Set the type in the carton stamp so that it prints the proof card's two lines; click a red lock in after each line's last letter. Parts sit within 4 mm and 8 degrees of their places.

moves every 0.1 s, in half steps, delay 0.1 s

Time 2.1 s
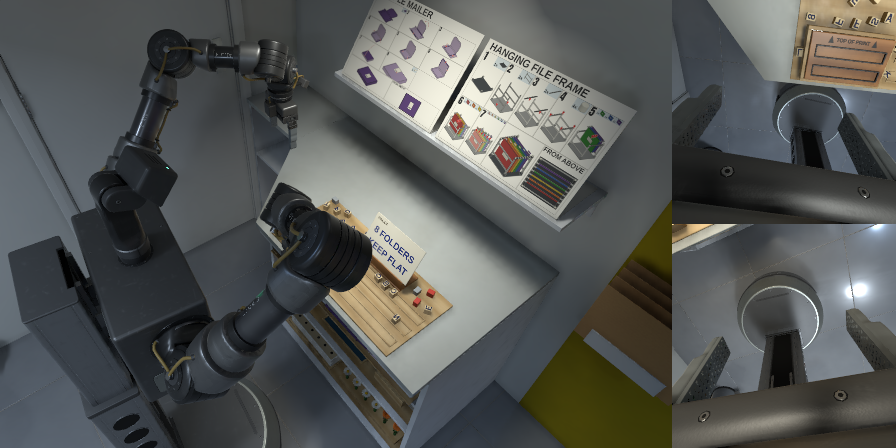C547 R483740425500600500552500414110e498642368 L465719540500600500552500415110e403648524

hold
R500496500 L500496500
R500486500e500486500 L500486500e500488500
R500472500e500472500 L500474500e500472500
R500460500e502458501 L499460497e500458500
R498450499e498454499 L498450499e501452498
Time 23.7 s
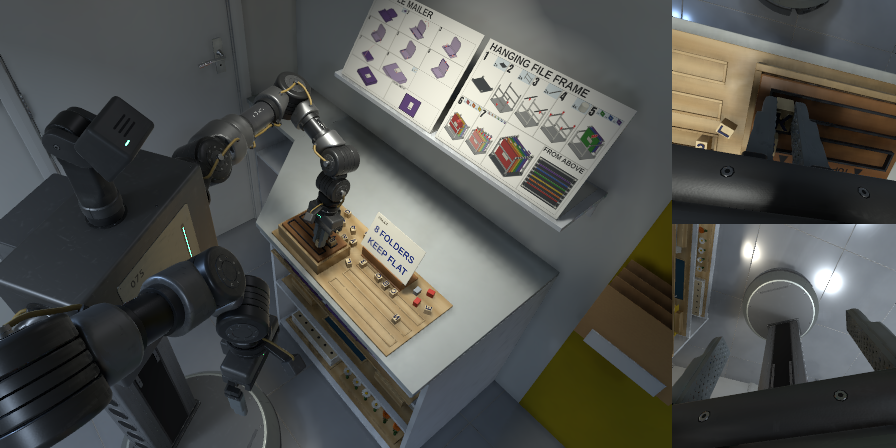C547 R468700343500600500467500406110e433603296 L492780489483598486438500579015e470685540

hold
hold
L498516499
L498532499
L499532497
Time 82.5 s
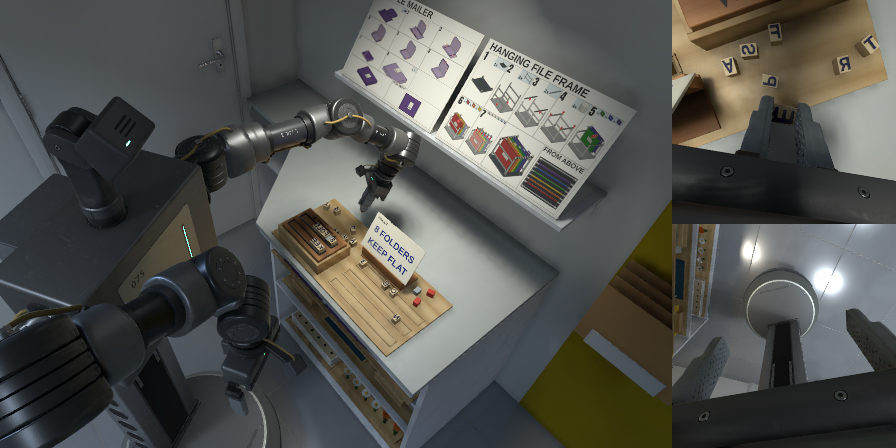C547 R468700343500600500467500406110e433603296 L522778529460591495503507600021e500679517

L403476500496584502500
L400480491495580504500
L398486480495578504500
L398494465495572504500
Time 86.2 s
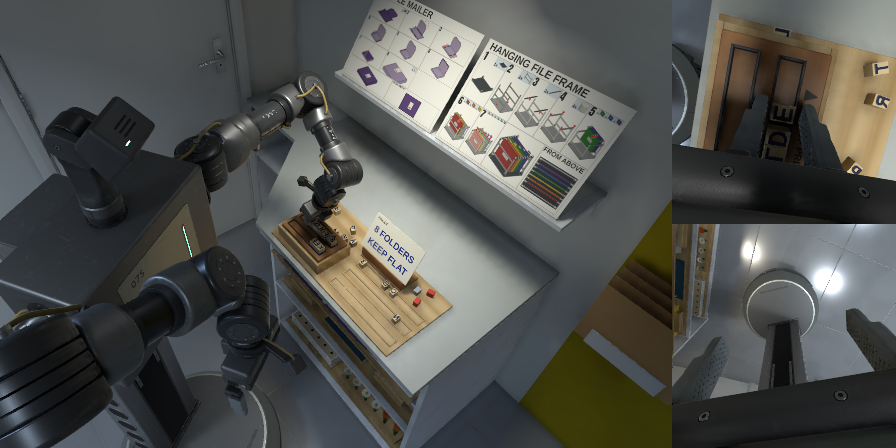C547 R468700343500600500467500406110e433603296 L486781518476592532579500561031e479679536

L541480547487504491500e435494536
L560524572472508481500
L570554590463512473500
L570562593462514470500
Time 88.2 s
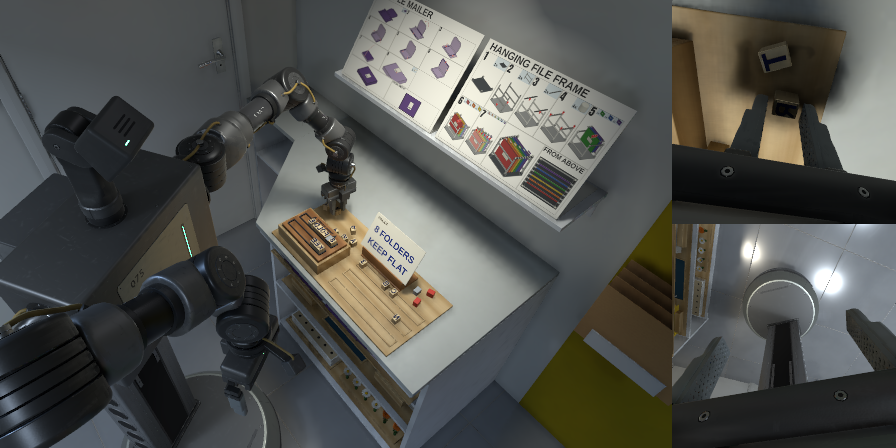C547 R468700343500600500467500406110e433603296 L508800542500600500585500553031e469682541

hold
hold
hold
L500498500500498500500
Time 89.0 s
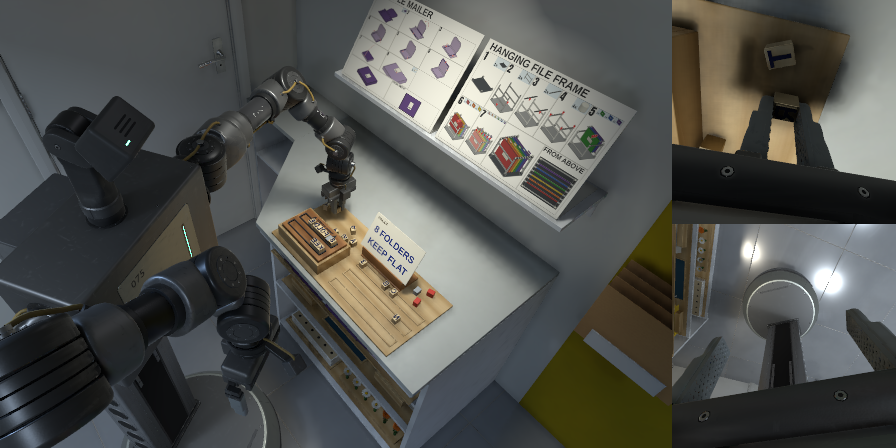C547 R468700343500600500467500406110e433603296 L507796542501600501573499568021e464681543

L481442482503402499500e453482519
L477450480503394499500e465484513
L477462477504394501500
L475468476504392501500
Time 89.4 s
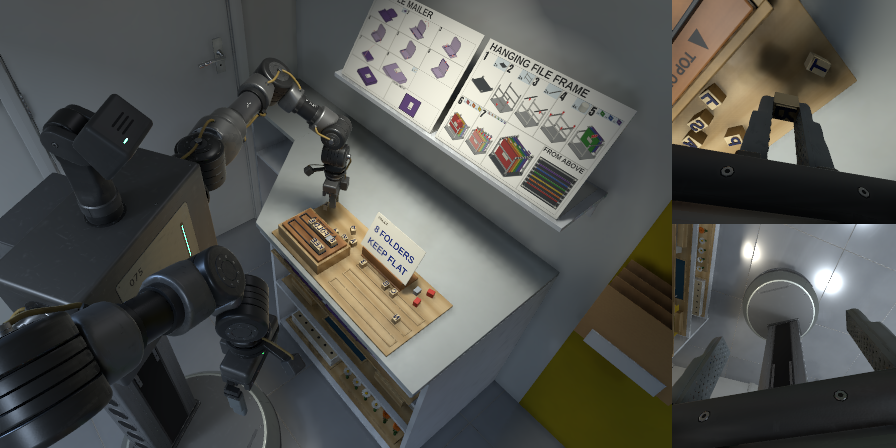C547 R468700343500600500467500406110e434602296 L503786538501600504512496599021e456678546

L473474475504392501500
L472476474504390501500
L471480471503390502500
L470484473502390504500
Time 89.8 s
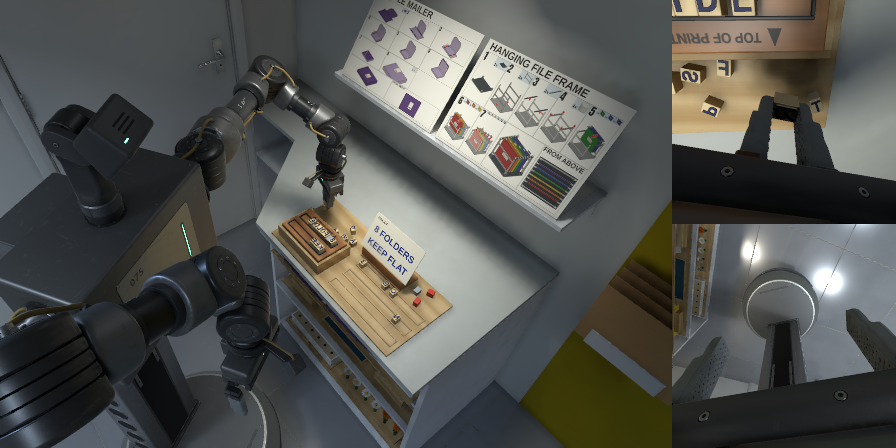C547 R468700343500600500467500406110e434602296 L497781533497600506442493581021e453677547

L470488473502392504500
L470490473501392506500
L470492470501392506500e491504503
L470494470499390504500e482504505
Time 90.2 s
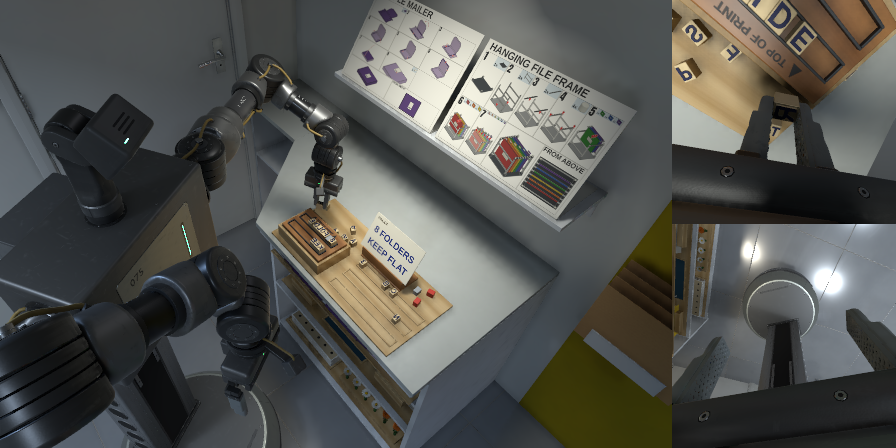C547 R468700343500600500467500406110e434602296 L492779528491600502403491520021e452677548

L468498472499392504500e475506505
L470498473499398504500
L473502475499414504500
L477506480498432503500
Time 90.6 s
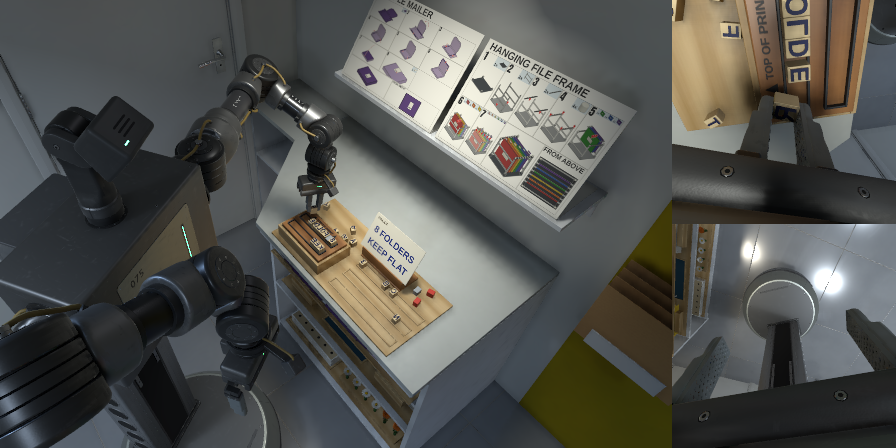C547 R468700343500600500467500406110e433603296 L486778522489599495412488454021e447677549

L486508486499460502500
L489508491
L494506494500498500500
hold
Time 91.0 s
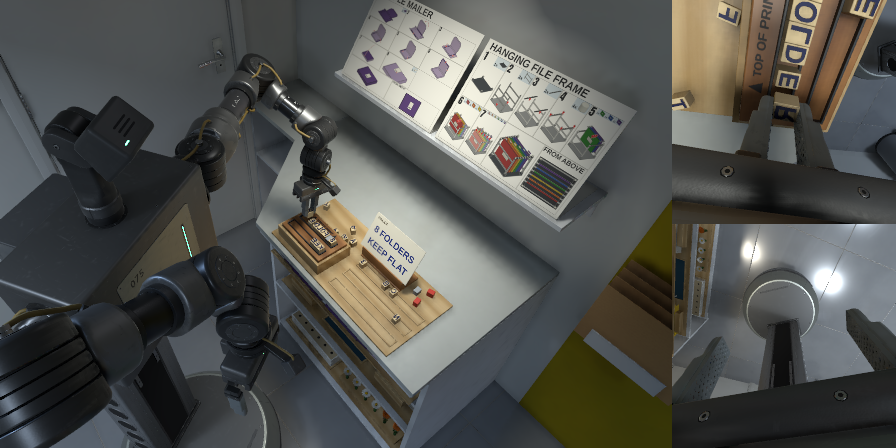C547 R468700343500600500467500406110e433603296 L483780520490599492422487439021e446677549

hold
hold
L501514503
L501526503
L499528502
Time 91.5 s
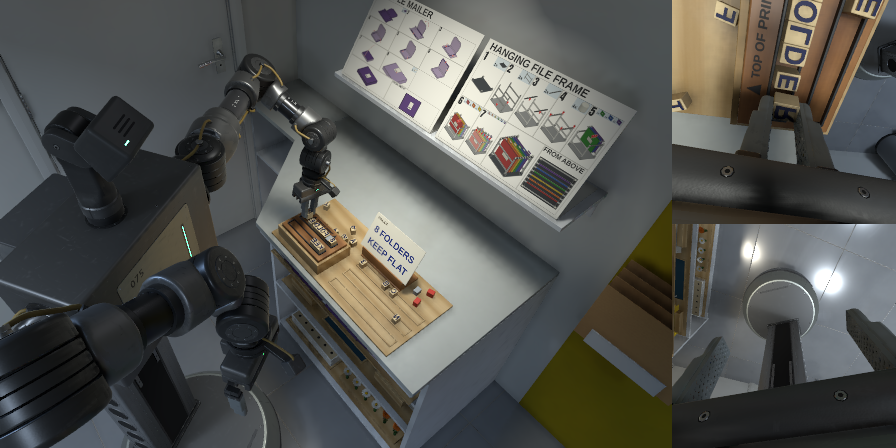C547 R468700343500600500467500406110e433603296 L483783520489599492422487439021e447678549

L500518500
L502508501
L504504501501500498500
L504504498506498492500
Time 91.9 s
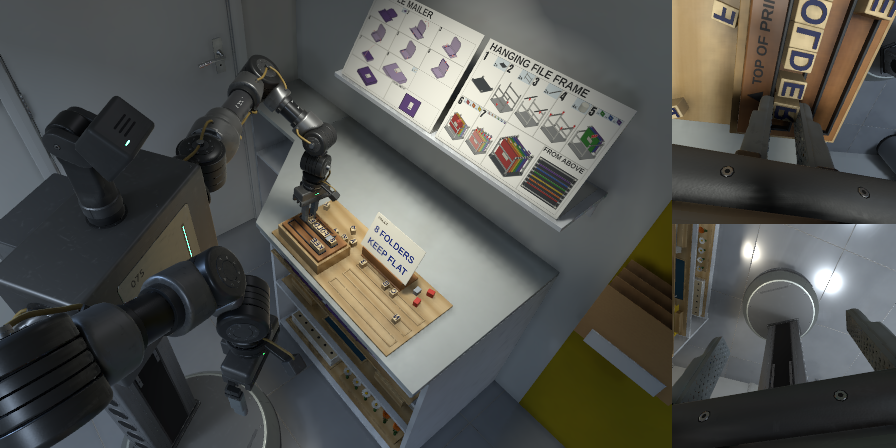C547 R468700343500600500467500406110e433603296 L484785521490599492422487439021e449678548

L504504493510498485500
L506504492512500486500
L507504490509500489500
L506504492
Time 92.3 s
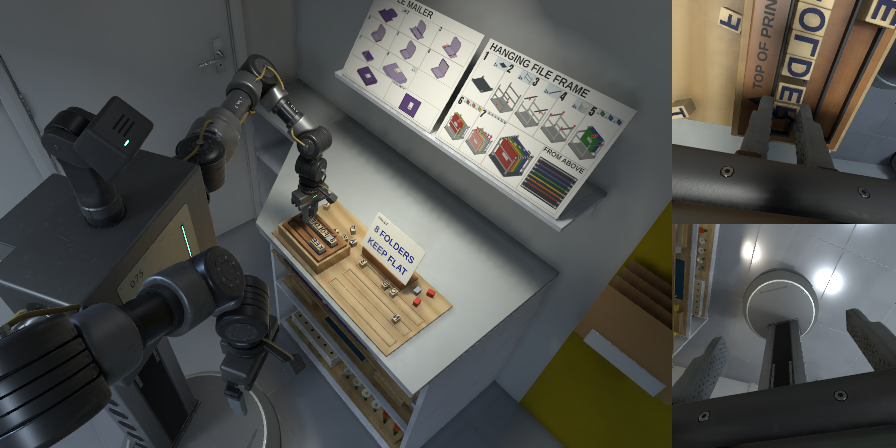C547 R468700343500600500467500406110e433603296 L485786519499600499421498438021e448678548

L503504495502500497500
hold
hold
hold
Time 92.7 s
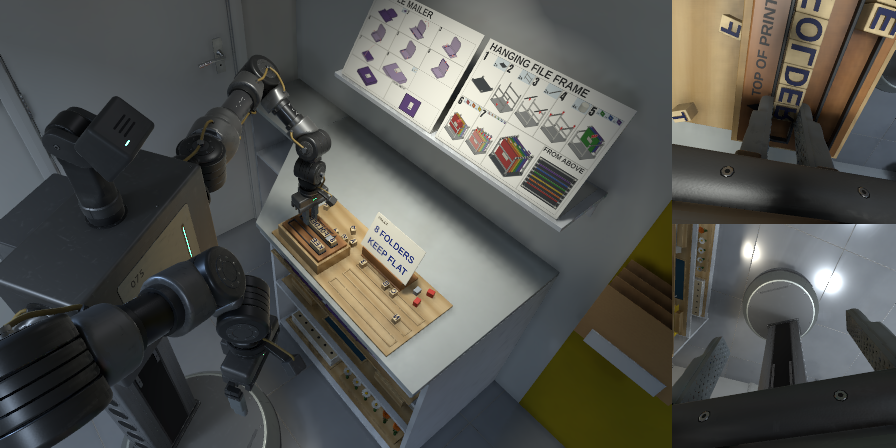C547 R468700343500600500467500406110e433603296 L485787519500600500421500438021e448678548

L500498500500500500510
hold
hold
hold
L500492500
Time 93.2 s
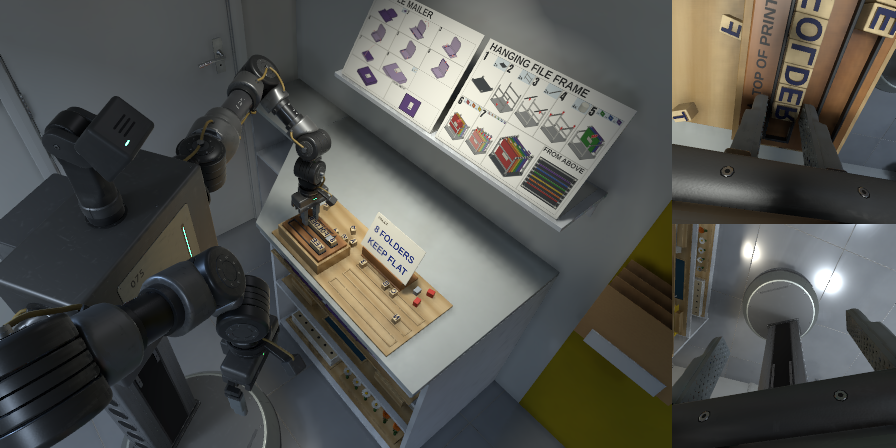C547 R468700343500600500467500406110e433603296 L485787519500600500421500438031e448678548

L500478500e482504502
L507462500500488500500
L523448501500464500500
L548454503500440500500
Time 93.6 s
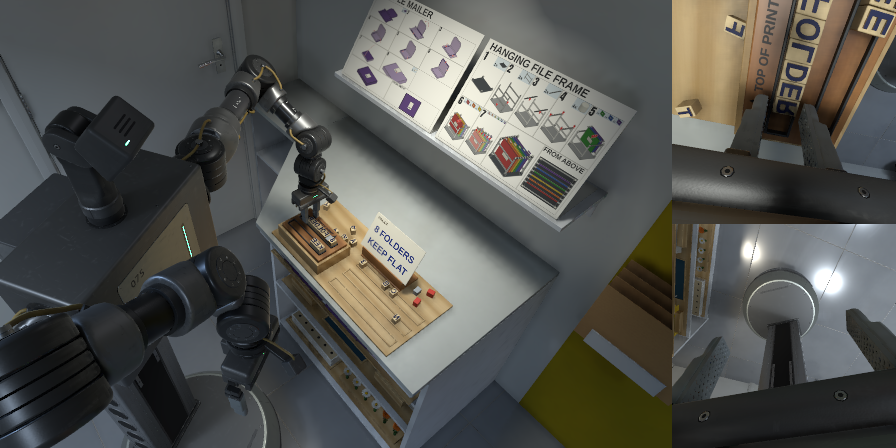C547 R468700343500600500467500406110e433602296 L486781519500600500425500434031e445678549

L573474506500424500500
L591498508499418502500
L597514510499418502500
L596530511500420500500
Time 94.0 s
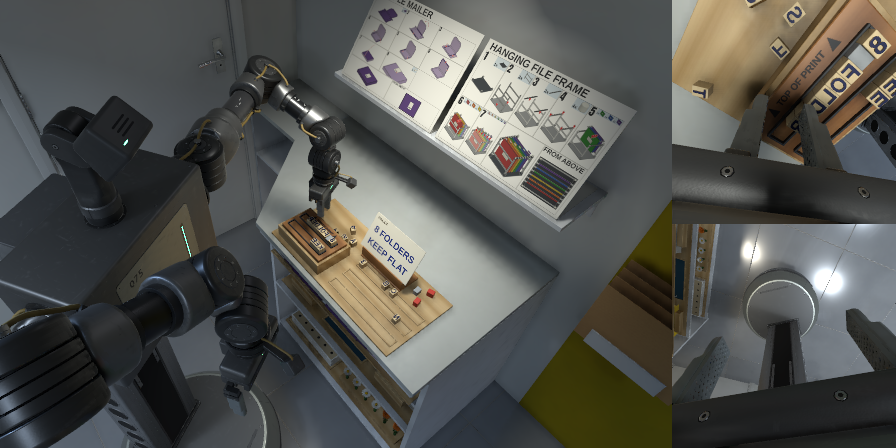C547 R468700343500600500467500406110e433602296 L501777520500600499467499406031e457678546

L590546510501424498500
L572560507503442499500
L550566505500466500500
L528556502500486500500
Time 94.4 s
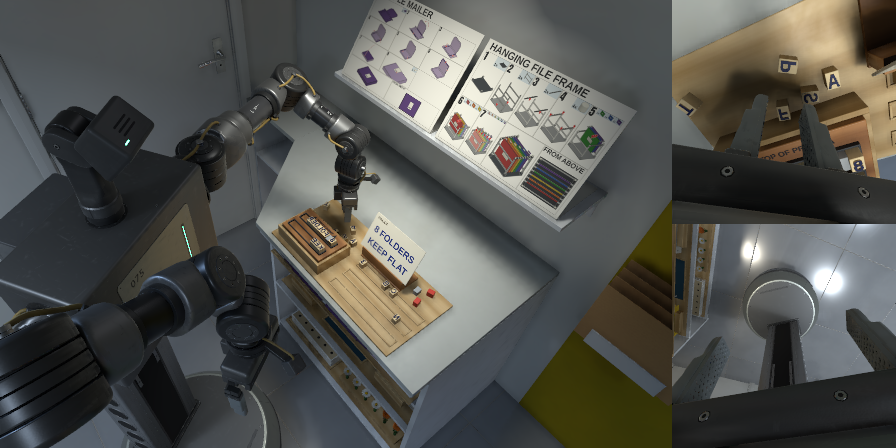C547 R468700343500600500467500406110e433602296 L517787521500600500513500401031e474681539

L511536502
L502516501
hold
hold
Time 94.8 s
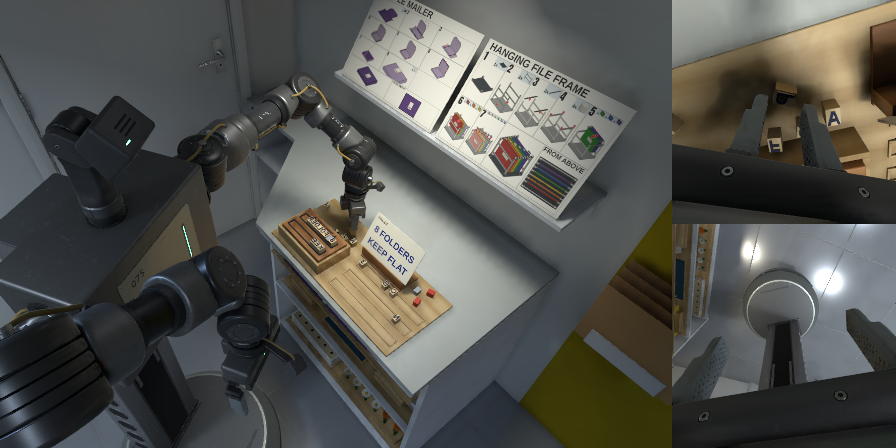C547 R468700343500600500467500406110e433602296 L520794521500600500516500401031e477683537

hold
hold
L500516500500498500500
L498532499
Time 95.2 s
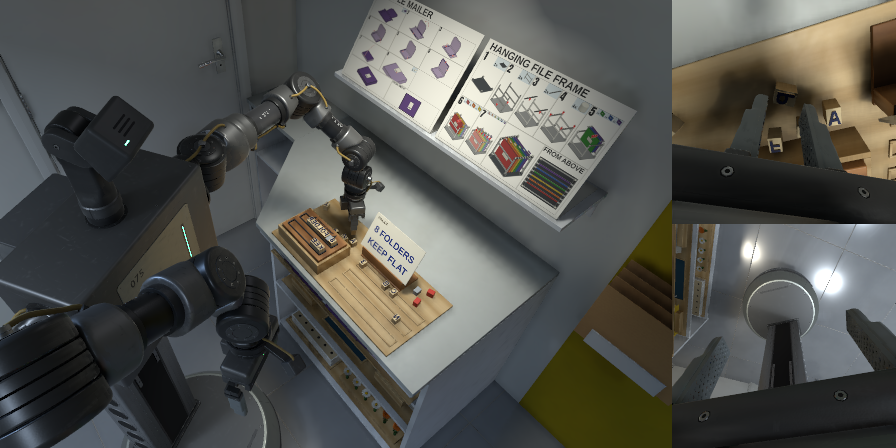C547 R468700343500600500467500406110e433602296 L520794521500600500516500401031e477683537

L498538499
L501528498
L501516498
L500506500501500498486e511498495
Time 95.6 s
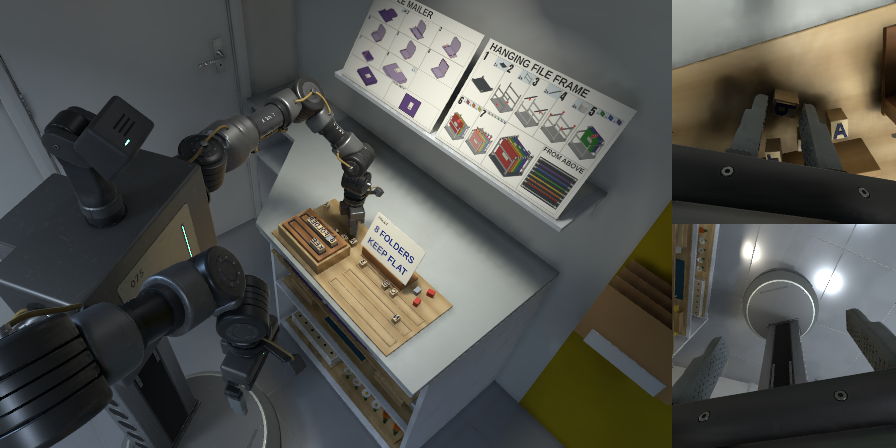C547 R468700343500600500467500406110e433602296 L520800521500600500517500401031e480685535

Le507496497
hold
L500500500
L500498500
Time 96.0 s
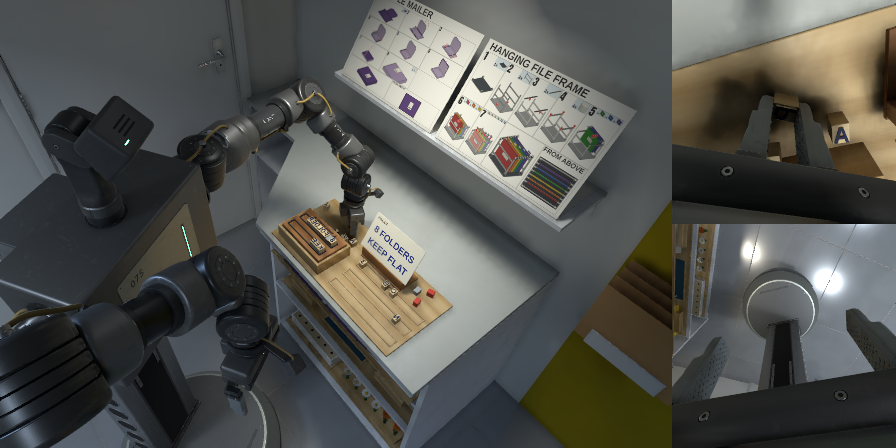C547 R468700343500600500467500406110e433602296 L520801521500600500517500401021e480685534

L500486500500500500495
L497468498499504502500
L485438490497522501500
L470416480494542498500
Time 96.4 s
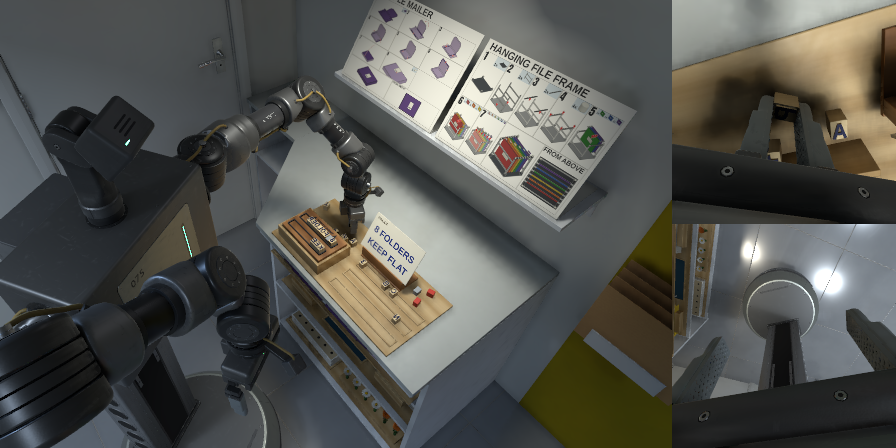C547 R468700343500600500467500406110e433603296 L519797521500600500515500401021e477682537

L449418465493560500500
L432434454492570502500
L420454447491574503500
L417468444489574505500
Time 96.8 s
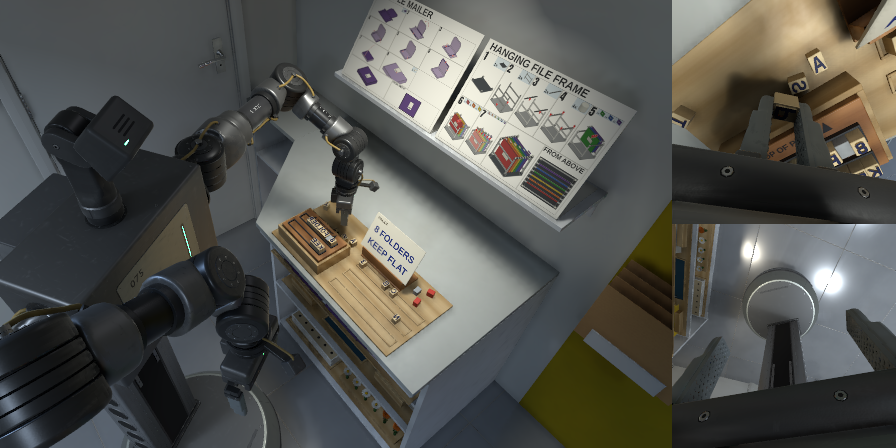C547 R468700343500600500467500406110e433603296 L509782514499600495473495404021e464679544

L414480442491572506500
L414490445493570507500
L426500453494558506500
L441506463497544505500
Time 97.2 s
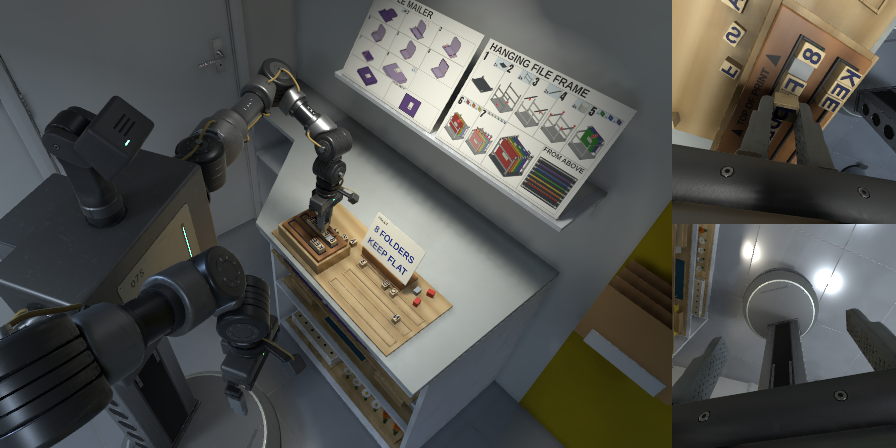C547 R468700343500600500467500406110e433603296 L492778504492599492432489428021e459678545

L463508475498522503500
L483508486499508502500
L493506496
hold
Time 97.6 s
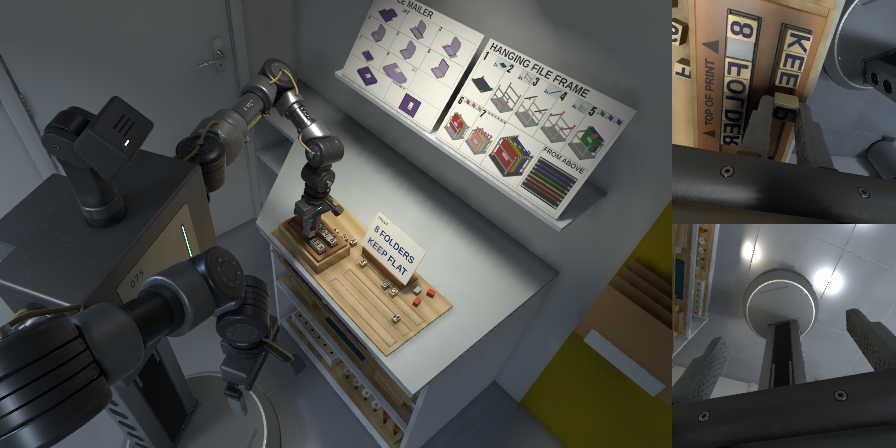C547 R468700343500600500467500406110e433602296 L485780499490599492422487439021e460679545

L500500500
hold
hold
hold
L501516498
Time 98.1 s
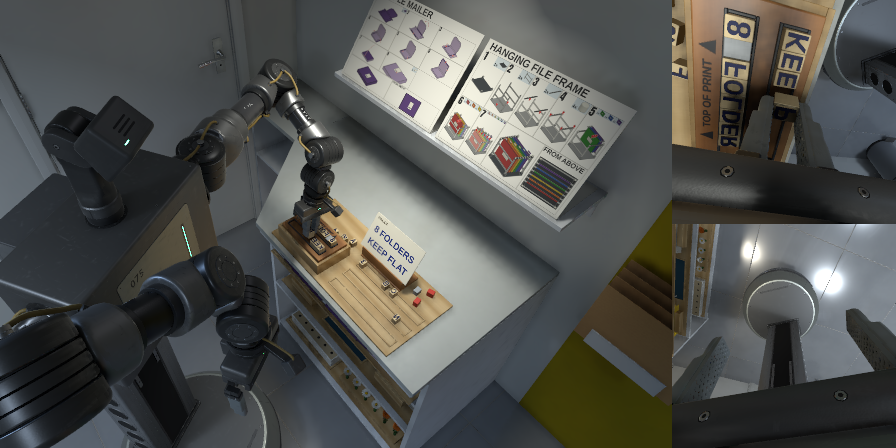C547 R468700343500600500467500406110e433602296 L485780499490599492422487438021e460679545

L501528498500502500500
L501528498
L503516499
L504510498
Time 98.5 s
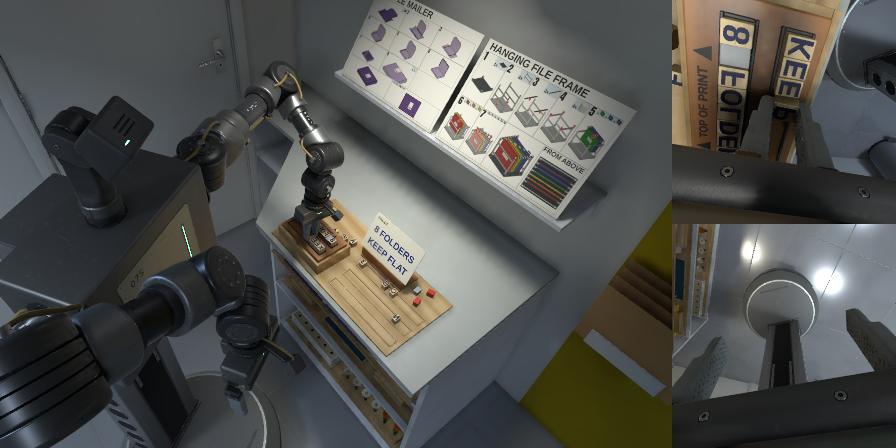C547 R468700343500600500467500406110e433602296 L486785499489599492422487439021e463679544

L504506501501500498500
L503504499506500492500
L502504497510500485500
L499506497513500485500
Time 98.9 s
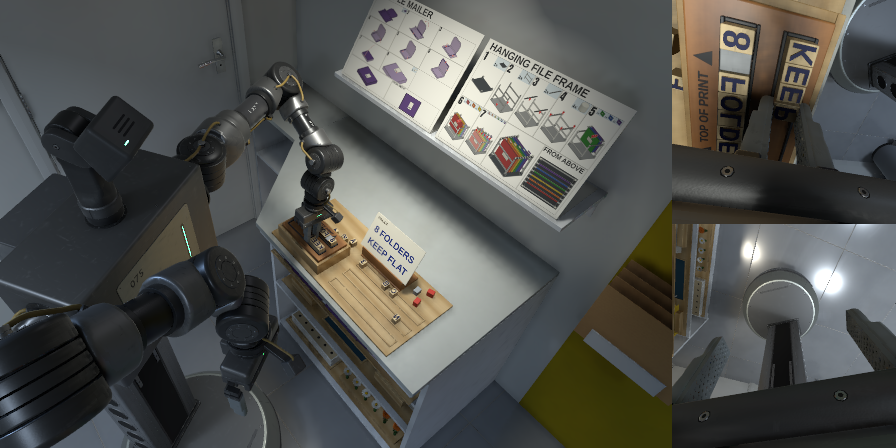C547 R468700343500600500467500406110e433602296 L486786499495600495421493439021e464680543

L499506497509500489500
L499504497504500493500
hold
hold
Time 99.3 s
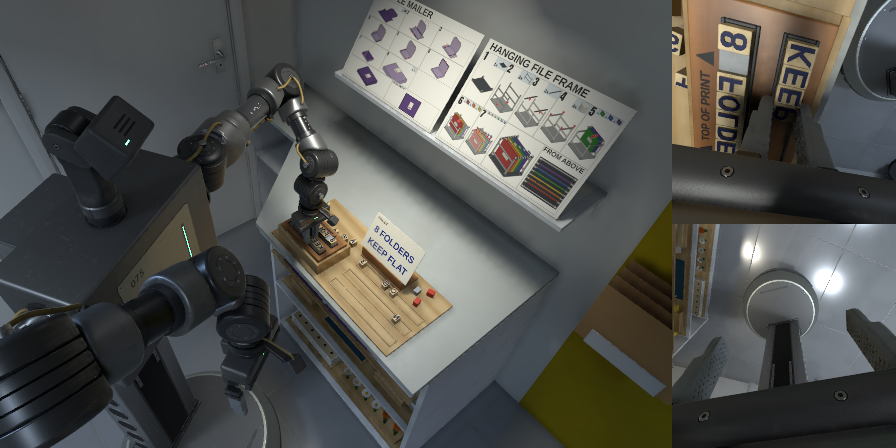C547 R468700343500600500467500406110e433602296 L486787498500600500421500439021e465680543

hold
L500500500500500500510
hold
hold
hold
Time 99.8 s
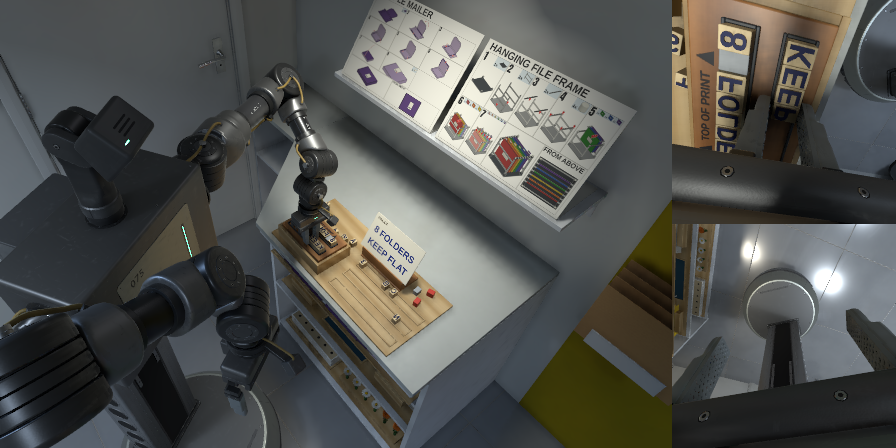C547 R468700343500600500467500406110e433603296 L486787498500600500421500439031e465680543

L500490500
L500476500
L507450483502500501500
L520424456505502503500
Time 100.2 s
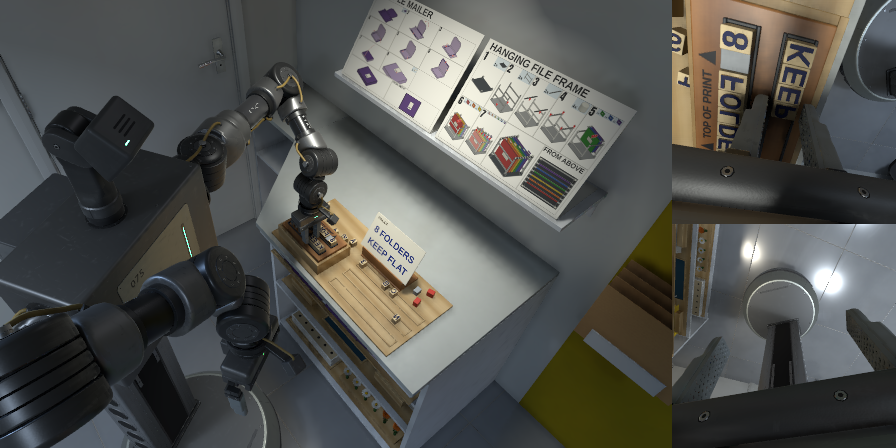C547 R468700343500600500467500406110e433603296 L486784498500600500421500439031e463679544

Re499500502 L545416426508502506500e594492457
L568430409510502507500e637484428
L590450402509502508500e654476403
L603468403509502508500e644464389
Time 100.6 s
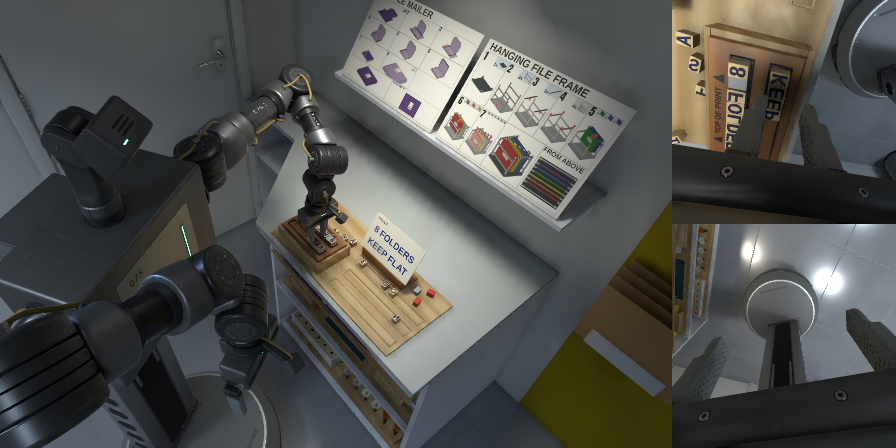C547 R468700343500600500467500406110e433602296 L495769484497600504420500440031e486677531

L613480414507502507500e622460382
L621488427507502504500e601462385
L627498436507502504500e587464385
L631506445507502504500e574476386
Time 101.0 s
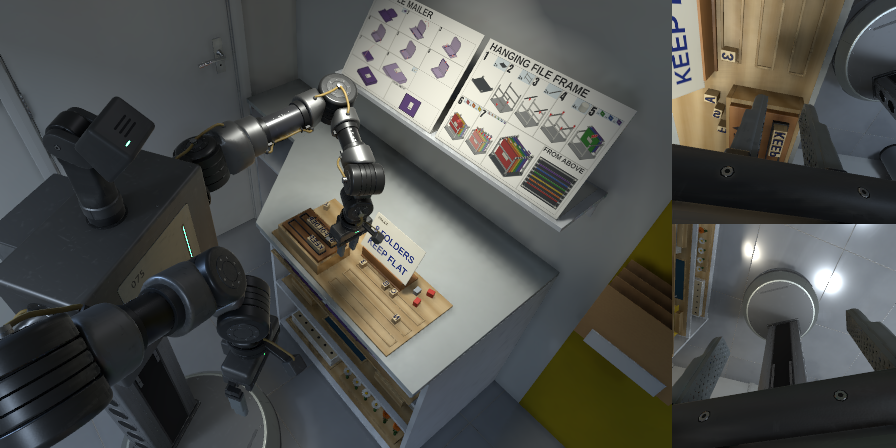C547 R468700343500600500467500406110e433602296 L518765467492599510420499440031e507669508

L635512456507502504500
L639518465505502503500
L632526475506502502500
L617532487
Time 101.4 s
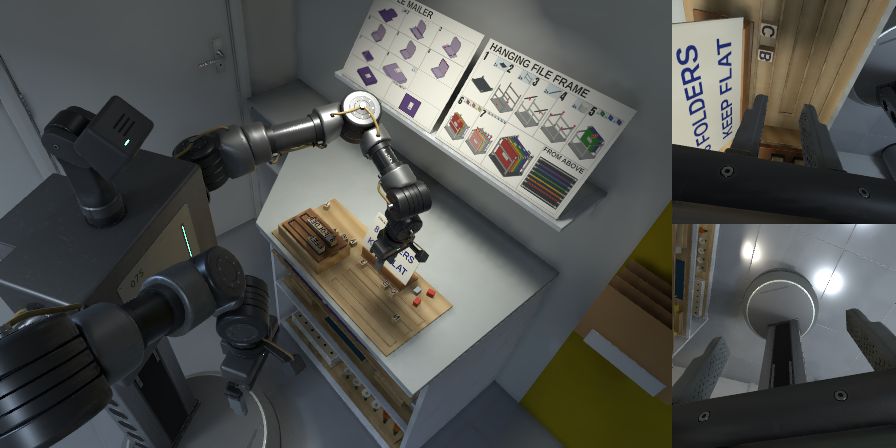C547 R468700343500600500467500406110e433602296 L545768458489598514419499441031e518670484

L607540495504502501500
L592560506
L576586512503500499500e512594378
L544594517e497600411
